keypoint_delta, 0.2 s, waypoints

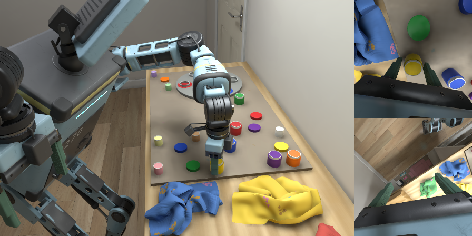R -254 359 366, 0 100 0, 32 0 95, 110. L 91 648 745, 1 100 0, 32 -1 95, 57. Base. Camera 1484, -3 53 85, 100 6 0

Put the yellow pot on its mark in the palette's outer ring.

R500500501 L501500501491500476506499521 B500500500
